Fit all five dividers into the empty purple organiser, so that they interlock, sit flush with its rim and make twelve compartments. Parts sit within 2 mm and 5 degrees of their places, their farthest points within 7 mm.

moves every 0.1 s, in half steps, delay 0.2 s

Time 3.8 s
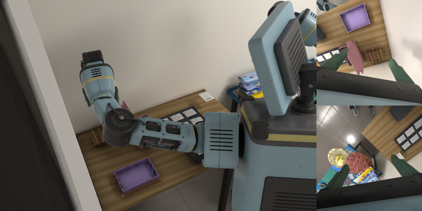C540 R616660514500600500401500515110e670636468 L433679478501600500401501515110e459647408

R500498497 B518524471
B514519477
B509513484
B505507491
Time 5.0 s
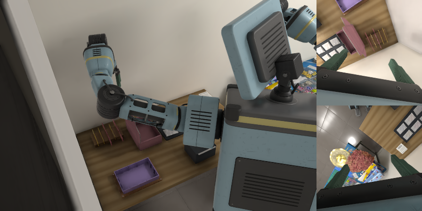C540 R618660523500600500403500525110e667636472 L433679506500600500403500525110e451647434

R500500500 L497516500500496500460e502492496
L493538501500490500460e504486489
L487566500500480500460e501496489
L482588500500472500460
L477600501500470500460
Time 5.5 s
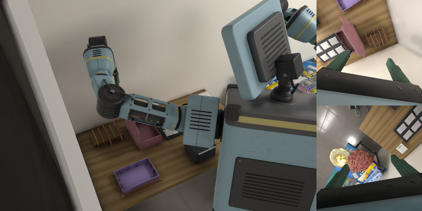C540 R618660523500600500403500525110e667636472 L432683506500600500402500522089e452645433

L479604503500468500462
L480606501500468500500
L480604501501468502500
L480604501501468502500
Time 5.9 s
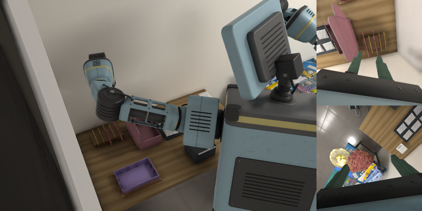C540 R618660523500600500403500525110e667636472 L428704506500600500400500499031e451648432

L480604501500470500500
L480604501500470500500
L480602501500472500500
L484590500500478500500
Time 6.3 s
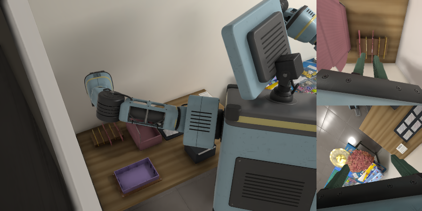C540 R618660523500600500403500525110e667636472 L424727506500600500403500475022e450653436

L490574501501484502500
L494550500501492502500
L500528500
L500510500
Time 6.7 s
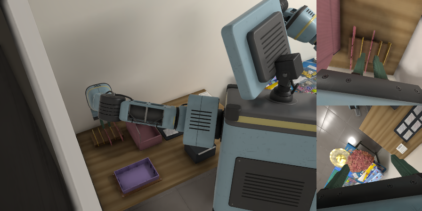C540 R618660523500600500403500525110e667636472 L420747506500600500409500459022e449660442

hold
hold
L498508501
L497522503
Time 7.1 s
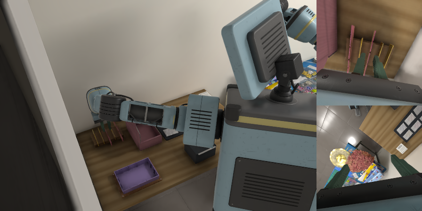C540 R618660523500600500403500525110e667636472 L420751506500600500409500458022e449661443

L495536504500498500500
L494544505
L494540502
L498532501
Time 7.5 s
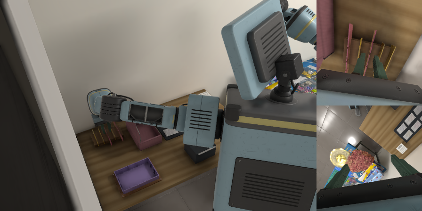C540 R618660523500600500403500525110e667636472 L419758507500600500410500457022e449665447

L500522500
L500514500
L500506500
hold
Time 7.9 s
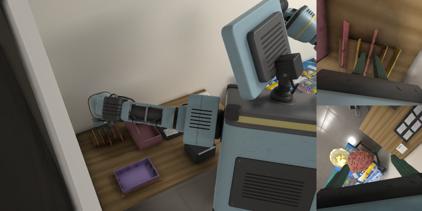C540 R618660523500600500403500525110e667636472 L418763507500600500410500457022e450668449

hold
L500500500500500500478
hold
hold
hold
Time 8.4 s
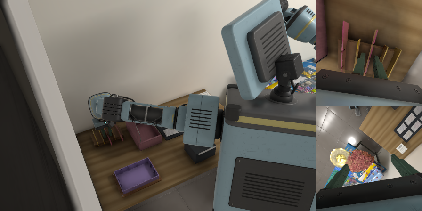C540 R618660523500600500403500525110e667636472 L418763507500600500410500457010e450668449

hold
hold
L496500498
L490500495
L485500492
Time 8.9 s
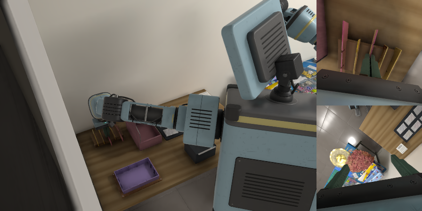C540 R618660523500600500403500525110e667636472 L418763507500600500410500457001e450668449

L481500490
L483500493
L490500495
L495500497
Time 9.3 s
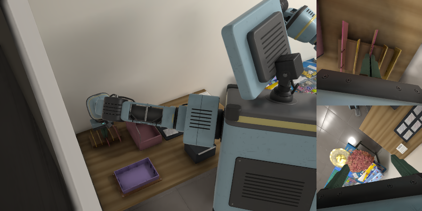C540 R618660523500600500403500525110e667636472 L415763505500600500410500457001e450668449

L496500498500500500500
hold
hold
L500486500
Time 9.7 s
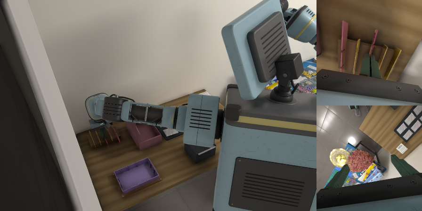C540 R618660523500600500403500525110e667636472 L414763505500600500410500457001e450668449

L503468497500502500500
L510450484500510500500
L515442468500520500500
L520454456500530500500
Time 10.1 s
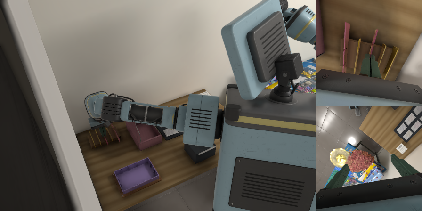C540 R618660523500600500403501525110e666636472 L415757504500600500408500460001e449664445

L525472449500534500500
L525486447499536498500
L527492445499536498500
L528498447500536500500
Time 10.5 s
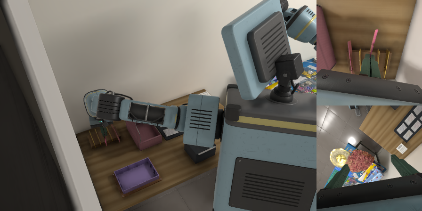C540 R618660523500600500403500525110e666636472 L419750495500600500402500480001e449655437

L528498447500536500500e505478456
L526500448499536498500
L525500447499536498500
L525500447500536500500
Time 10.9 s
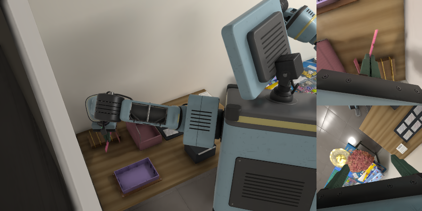C540 R618659523500600500403500525110e666636472 L425749483500600500400500508001e450648427

L526500448500536500500
L528500447500536500500
L528500447500536500500
L531500450499536498500
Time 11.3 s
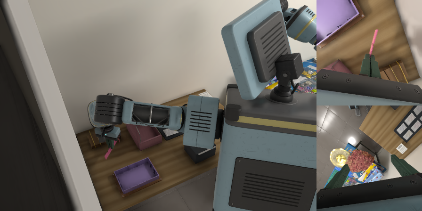C540 R618660523500600500403500525110e666636472 L431749471500600500406500535001e453644419

L532500451499536498500
L533500453500534500500
L535500454500534500500
L539500456499536498500
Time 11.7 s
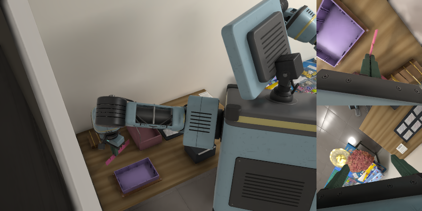C540 R618660523500600500403500525110e667636472 L439749459500600500421500562001e457638409

L541502456499536498500
L544504459500536500500
L545506461500534500500e516488476
L541514468502530499500
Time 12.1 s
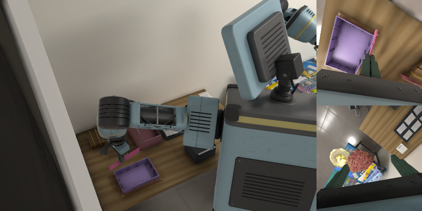C540 R618660523500600500403500525110e667636472 L447750449500600500441500581001e461634403

L532522473502524499500
L518524484500514500500
L506520495
L500512500
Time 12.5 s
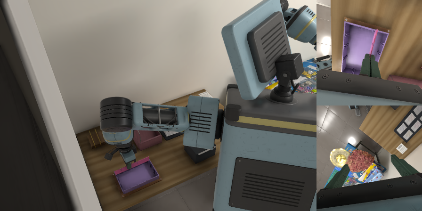C540 R618659522500600500403500525110e667636472 L454753444500600501456500590001e462634401

hold
hold
hold
L500502500
L501506502
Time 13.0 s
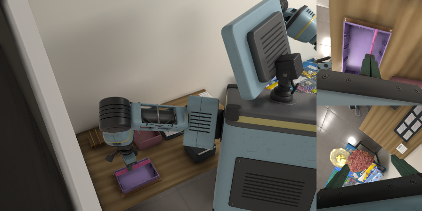C540 R618659523500600500403500525110e667636472 L454755443500600500456500590001e461635402

L503510503
L504510505
L503510503
L501510502
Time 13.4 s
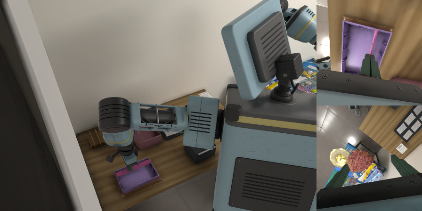C540 R618660523500600500403500525110e667636472 L455757444500600500456500590001e460636403

L501512502
L501512502
L500510500
L500510500
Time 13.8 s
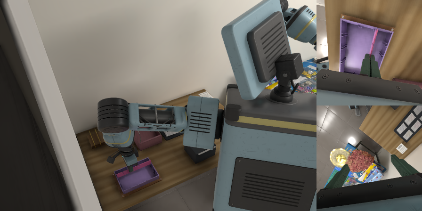C540 R618660523500600500403500525110e667636472 L455759444500600500457500590001e458638405

L500510500
L500510500
L498512501
L498512501
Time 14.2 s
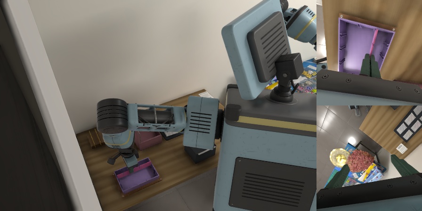C540 R618660523500600500403500525110e667636472 L455761444500600500456500590001e457639406

L500510500
L500510500
L500512500
L500512500
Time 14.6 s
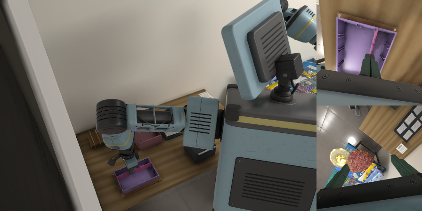C540 R618660523500600500403500525110e667636472 L455764444500600500456500590001e456641407

L500512500
L500510500
L500508500
L500500500
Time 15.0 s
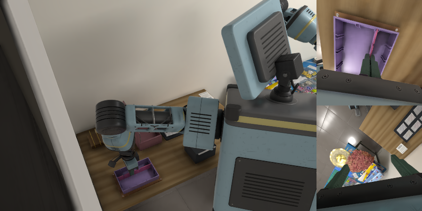C540 R618660523500600500403500525110e666636472 L455765444500600500456500590001e455642408

hold
hold
hold
hold
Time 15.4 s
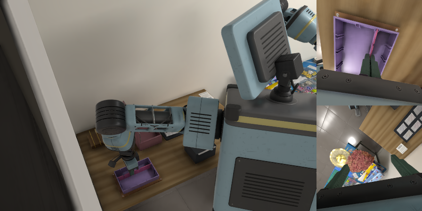C540 R618660523500600500403500525110e667636472 L455765444500600500456500590001e455642408

hold
L500500500500500500521
hold
hold
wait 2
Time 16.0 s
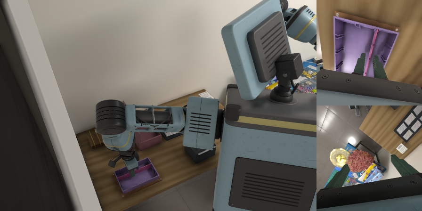C540 R618660523500600500403500525110e666636472 L455765444500600500456500590022e455642408

L499490498
L499474498
L495452507500494500500
L489428515500488500500e527456474
L478430527500478500500e524468476
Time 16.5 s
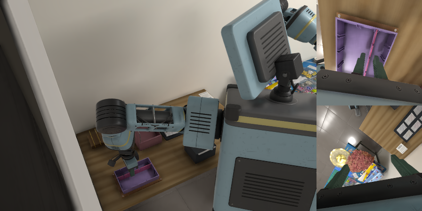C540 R618660523500600500403501525110e666636472 L455763444500600500456500590022e457640407

L469454540500470500500e507490496
L464478547500466500500
L462492551500464500500
L465498551500462500500
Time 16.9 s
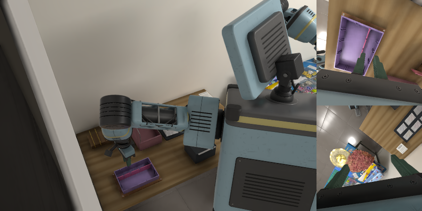C540 R618660522500600500403500525110e667636472 L450749451500600500440500580022e460634405

L471500552500462500500
L474500552500464500500
L478500554500464500500
L479500555500464500500
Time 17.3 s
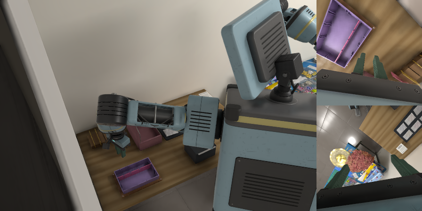C540 R618659523500600500403500525110e666636472 L443748461500600500422500563022e457637410

L480500557500464500500
L482500555500464500500
L485500556500464500500
L486500557500464500500
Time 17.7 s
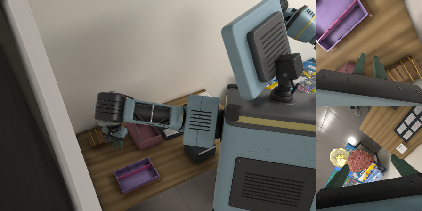C540 R618660523500600500403500525110e667636472 L439748473500600500408500539022e454641419

L484500558501464502500
L484500558501464502500
L483500557500464500500
L483500557500464500500
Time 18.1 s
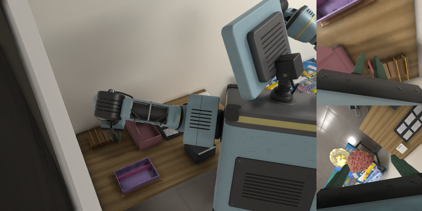C540 R618660523500600500403500525110e667636472 L435748488500600500400500509022e451647429

L486502557500464500500
L486504557501464502500
L484504558501464502500
L485508553500468500500
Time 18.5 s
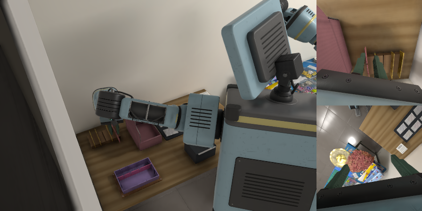C540 R618660523500600500403500525110e667636472 L432749500501600500402501481022e450654438

L488512545500472500500
L492514531501482502500
L497516515501492502500
L500512506
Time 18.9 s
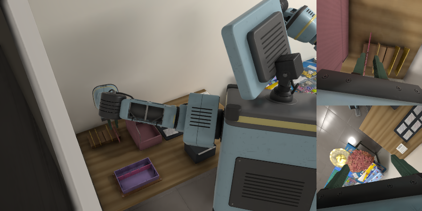C540 R618660523500600500403500525110e667636472 L429751511501600500409501459022e450661445

L500504500500500500500
hold
L500500500
hold
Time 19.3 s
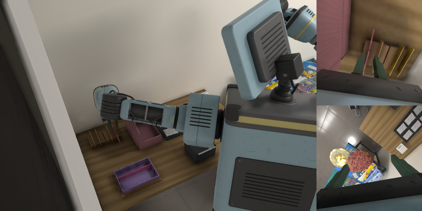C540 R618660523500600500403500525110e667636472 L429753512501600500409501458022e450662446

L500510500
L502524499
L503536500
L503542500500498500500
L502536499
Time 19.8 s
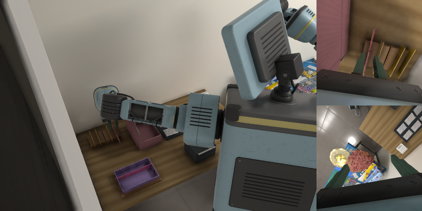C540 R618660523500600500403500525110e667636472 L429755512501600500409501458022e450663447

L500526500
L500514500
hold
L500500500
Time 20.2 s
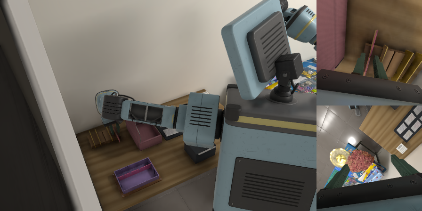C540 R618660523500600500403500525110e667636472 L429763512501600500410501457022e450666450

L500500500500500500478
hold
hold
hold
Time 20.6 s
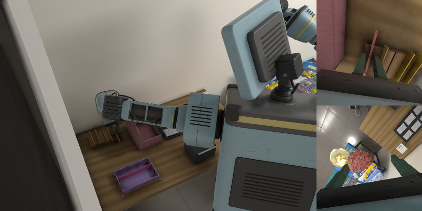C540 R618660523500600500403500525110e667636472 L429764512501600500410501457014e450667450

L500500500
hold
hold
L500484500
L500466497
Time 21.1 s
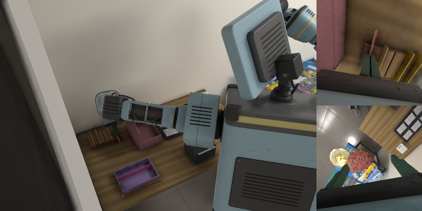C540 R618660523500600500403500525110e667636472 L429764512501600500410501457001e450667450

L500444482500490500500
L500434460500480500500
L502448441500472500500e498444446
L502474429499466498500
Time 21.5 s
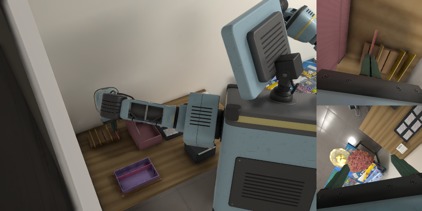C540 R618660523500600500403500525110e666636472 L429753508500600500413500450001e450658444

L504492428499464498500
L508498430500464500500
L513500433500464500500
L520500435500462500500
